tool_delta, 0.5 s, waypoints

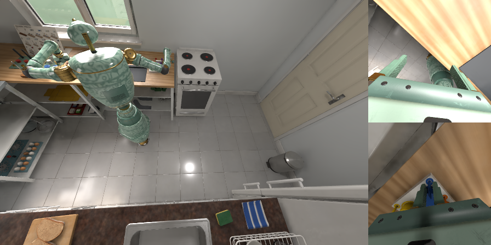R -117 1015 1336, -1 100 0, -41 0 -91, 17. L -1073 893 1084, 0 100 0, 83 0 55, 110. Base. Camera 1081, 8 87 49, 100 -9 0

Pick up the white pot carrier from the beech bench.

R500499411 L500500500
